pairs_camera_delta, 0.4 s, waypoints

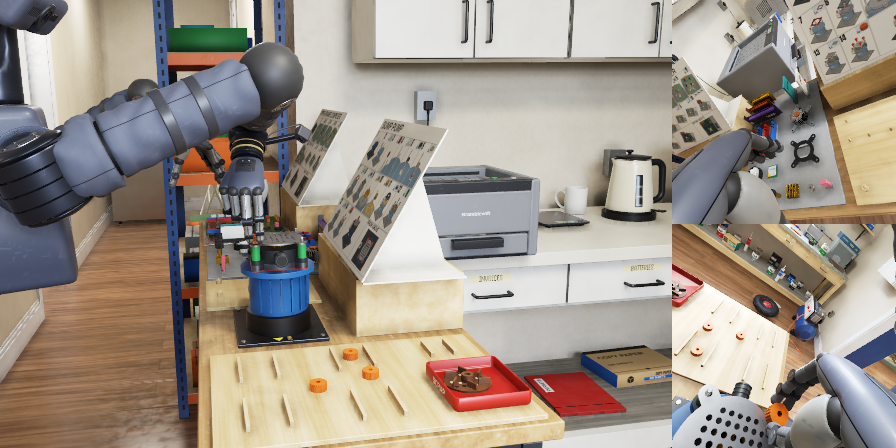R -142 17 1168, 3 99 16, 0 16 -99, 18, tips 16 27 124, 24 60 126, 7 61 125, -10 43 56, -22 41 51. L -318 -99 1527, 1 98 20, -85 12 -52, 96, tips 15 12 123, 21 -106 124, 4 -106 125, -13 -107 122, -28 -104 102. Base. Camera 446, -1 -98 -20

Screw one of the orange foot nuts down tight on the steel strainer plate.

R: position x=-1 y=+1 z=+2 rotation rx=+1.0 ry=+47.5 rz=+10.3 grip=-15 thumb thumb_x=+2 thumb_y=+14 thumb_z=-4 index index_x=-2 index_y=-10 index_z=-3 middle middle_x=+0 middle_y=-4 middle_z=-2 ring ring_x=+0 ring_y=+0 ring_z=+0 little little_x=+1 little_y=-1 little_z=+0 | L: position x=+0 y=+0 z=+0 | base forward=+0 left=+0 turn_left=+0.0
